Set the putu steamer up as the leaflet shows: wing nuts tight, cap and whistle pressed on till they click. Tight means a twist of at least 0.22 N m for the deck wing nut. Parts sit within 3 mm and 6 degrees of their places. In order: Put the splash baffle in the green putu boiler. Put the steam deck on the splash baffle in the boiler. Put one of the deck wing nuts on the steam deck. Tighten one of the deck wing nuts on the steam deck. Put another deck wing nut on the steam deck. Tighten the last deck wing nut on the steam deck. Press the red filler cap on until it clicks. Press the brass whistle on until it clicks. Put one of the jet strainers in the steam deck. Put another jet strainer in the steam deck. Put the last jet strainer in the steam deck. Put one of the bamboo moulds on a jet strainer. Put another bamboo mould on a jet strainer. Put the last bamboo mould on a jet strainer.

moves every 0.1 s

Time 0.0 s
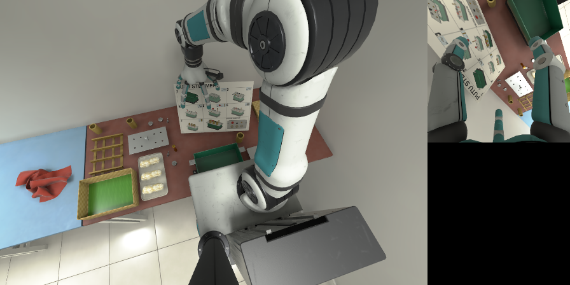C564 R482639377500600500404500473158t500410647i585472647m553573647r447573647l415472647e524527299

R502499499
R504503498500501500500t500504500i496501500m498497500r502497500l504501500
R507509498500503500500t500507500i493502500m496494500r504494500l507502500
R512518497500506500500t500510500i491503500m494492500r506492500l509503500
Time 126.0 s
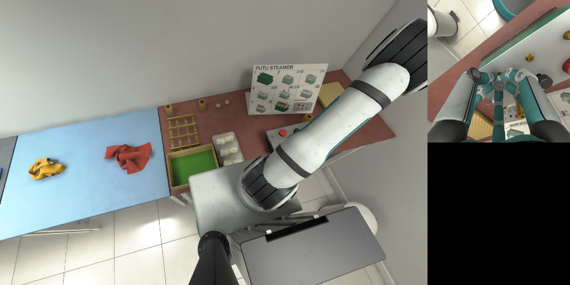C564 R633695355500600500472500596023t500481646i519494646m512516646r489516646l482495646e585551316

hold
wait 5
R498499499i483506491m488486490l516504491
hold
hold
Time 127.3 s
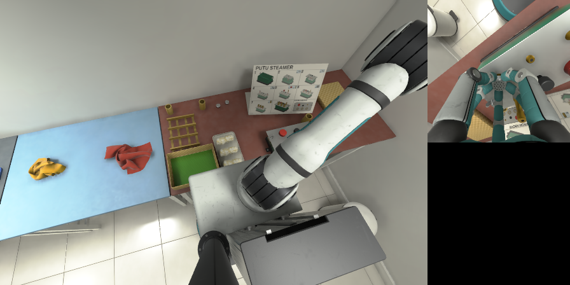C564 R632697355500600500472500596023t500481646i519494646m512517646r488516646l482494646e586552317

R499507500
R499506499501500499500i483504490l515506491
R499506499
hold
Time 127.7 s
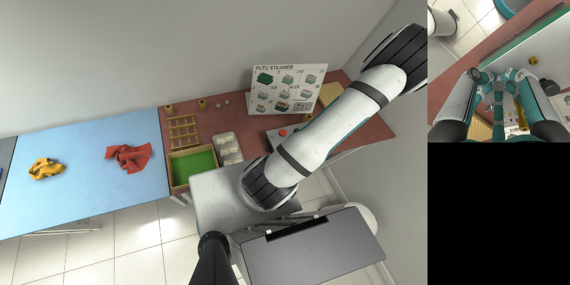C564 R632700355500600500472500596023t500481646i519494646m512517646r488516646l482494646e587554318

hold
hold
R499500500t500509495i487504493m491489493r508491494l512504494
R499501500t500503498i495501498m497496498r503497498l504501498
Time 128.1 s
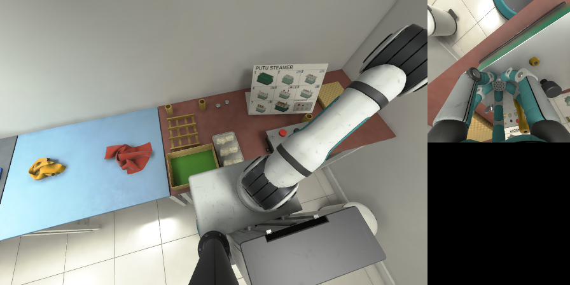C564 R632701355500600500472500596023t500481646i519494646m512517646r488516646l482494646e587554318

R499502500t500499500i501500500m500501500r499500500l499500500
hold
R499501500i501500500m500501500r500501500
Rt500499500i501500500m501501500r500501500l500500499
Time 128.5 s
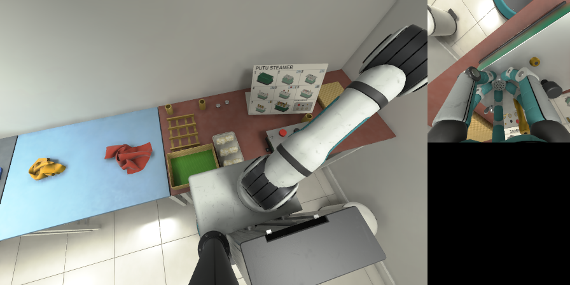C564 R632701356501600500472500596027t500479646i520493646m513518646r487517646l480493646e588555319

Rt500497500i503499500m502503500r499503500l497499500
Rt500492500i508498500m505507500r496506500l492498500
Rt500491500i510497500m505508500l491497500
Rt500491500i509497500m505507500l491497500
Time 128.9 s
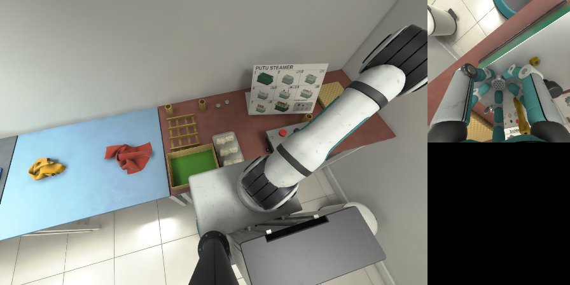C564 R632701356501600500472500596040t500472646i527491646m516523646r484522646l474491646e588555319

R499499498t500494501i507498501m504505501r498503501l493498501
R499492498t500492501i508497501m505507501r496506501l491498500
R499483499t500496501i505499501m503504501r496505501l497499501
R497471501t500500501i500500501m500500501r498502500l500500501
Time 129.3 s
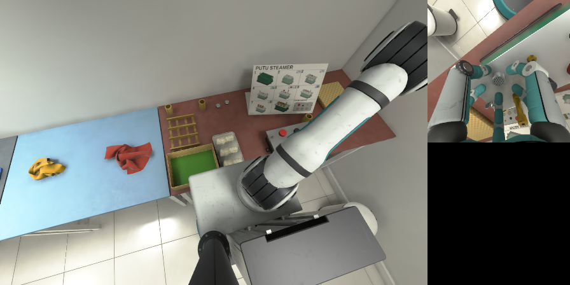C564 R632697355500600500472500596054t500465647i534489647m521529647r480527647l466489647e586552317

R495462502500499500500t500503500m498498500l503501500
R490459506500498500500i497501500m498497500r501499500
R484463510
R478470516499498501500
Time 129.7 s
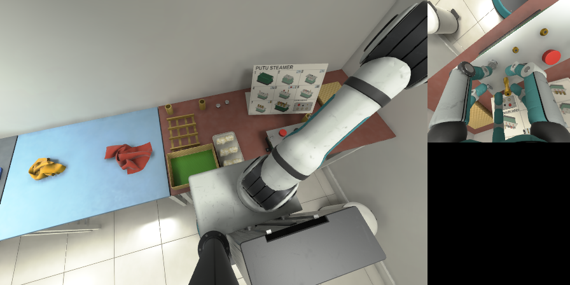C564 R627681359501600501470500595049t500467647i531490647m519526647r481526647l469490646e577543313

R472477520499497501500
R465487525500497500500
R460494529500497500500
R455497533500497500500
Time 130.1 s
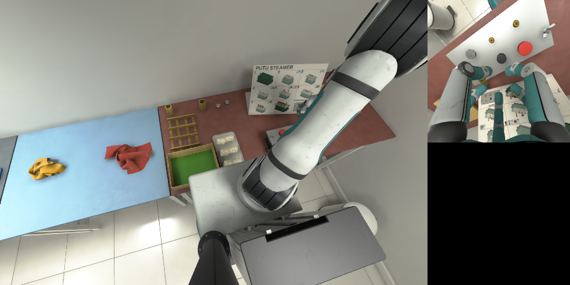C564 R612676371501600500465501594049t500467647i531490647m519526647r481526647l469490646e568540315

R452498535501496500500
R451499536501496501500
R451500536500496501500
R451500536500496501500
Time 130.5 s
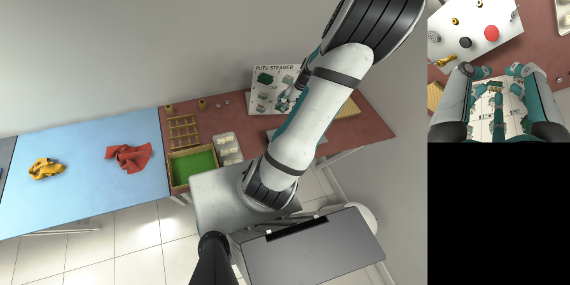C564 R590676387501600500460501592049t500467647i531490647m519526647r481526647l469490646e560540321

R450499535501495501500
R450499535501495500500
R451499535500495500500
R451499536500496501500
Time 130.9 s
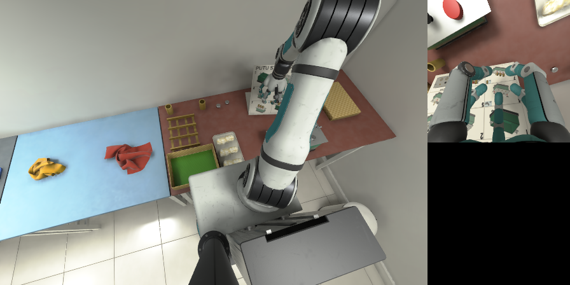C564 R569675402501600499453501588049t500467647i531490647m519526647r481526647l469490646e551543329

R451500536501496501500
R452500535501495501500
R452499535501495501500
R454499534501496500500
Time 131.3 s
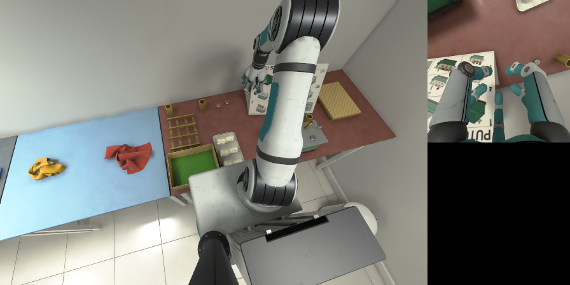C564 R548676418501600500448500585049t500467647i531490647m519526647r481526647l469490646e542549337

R456500532500496500500
R461502528500497501500
R467505524501497501500
R472513520
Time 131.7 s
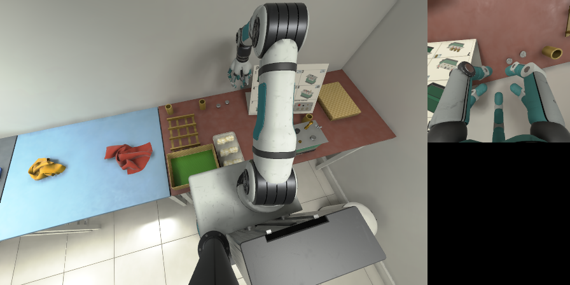C564 R532678430501600500444500583049t500467647i531490647m519526647r481526647l469490646e535557344

R476521517501498500500
R480532515500497500500
R484541512500497501500
R489548509501497501500
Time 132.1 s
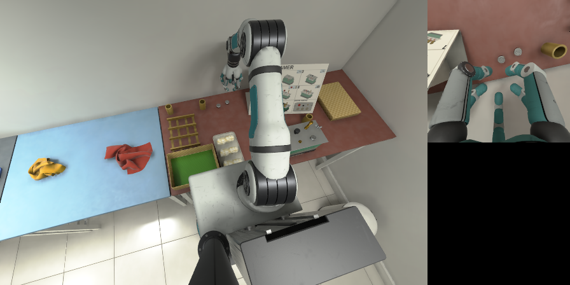C564 R523693436500600499441501580049t500467647i531490647m519526647r481526647l469490646e530569352

R492550506501497500500
R495548503501497500500
R498543501
R500535500501499500500
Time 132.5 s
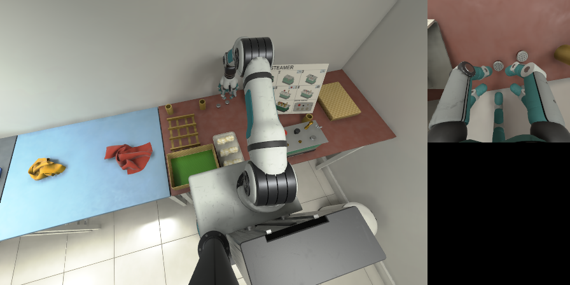C564 R521713438501600500438501578049t500467647i531490647m519526647r481526647l469490646e529584359

R500527499
R500517499
R501510499
hold
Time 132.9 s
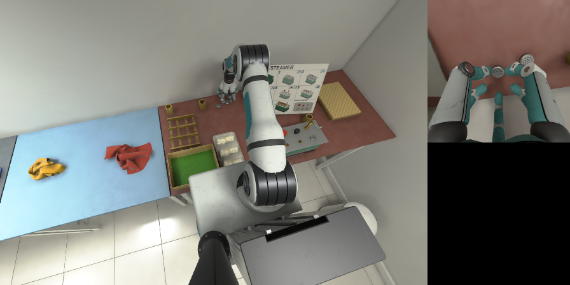C564 R521721438501600500438500578049t500467647i531490647m519526647r481526647l469490646e528590361

R501501499
hold
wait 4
R502499499
hold
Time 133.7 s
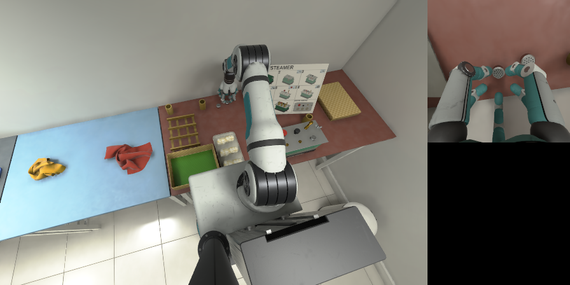C564 R521721438501600500438500578049t500467647i531490647m519526647r481526647l469490646e528591361

hold
hold
R502507495500499501500t500504500i496501500m498497500r502497500l503501500
R503516491t500505500i495502500m497495500r503495500l504501500
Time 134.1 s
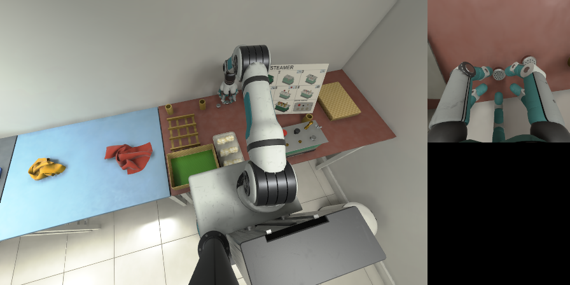C564 R522723436500600500437500578045t500469647i530491647m518525647r482525647l470491646e529591361

R502517492t500505500i495502500r503495500l504501500
R501512497t500505500i495502500m497495500r504495500l505501500
R500507499t500505500i494502500m496496500r504495500l504501500
Rt500505500i494501500m496496500r504495500l504501500
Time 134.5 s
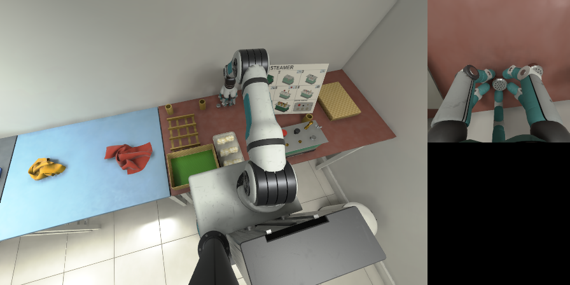C564 R522728435500600500437500578032t500476647i523493647m514520647r486519647l475492647e529595362

Rt500505500i494502500m496495500r504495500l505502500
Rt500505500i494502500m497495500r504495500
Rt500505500i497501499m497495499r501499499l505502500
R501499499t500500499i499500499m500499499l505502500
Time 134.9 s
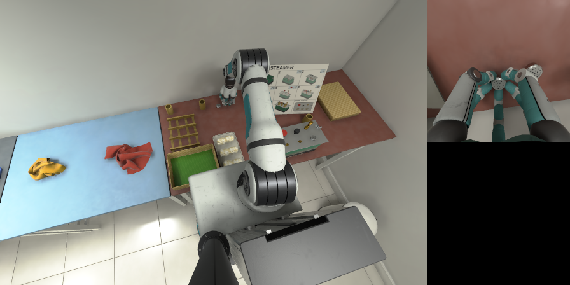C564 R522728435500600500437500578025t500479648i520493648m512517648r487517648l479493647e529594362

Rt500503499i496501498m498497498r503496498l501500499
Rt500507496i489504495m494491495r507490495l507502496
R500498500t500512494i483506491m489485491r511485491l513504492
R500491500t500515492i480507488m487482488r513482488l518506489
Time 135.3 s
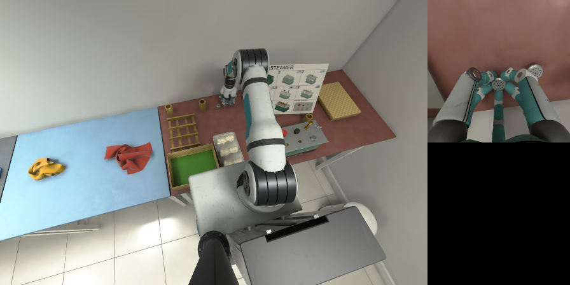C564 R522728435500600500437500578023t500480647i519494647m511515647r488516647l481493646e529594362

R501482499i480506489m488483489l517506490
R501471498
R502464497500501500500
R505459496500502500500
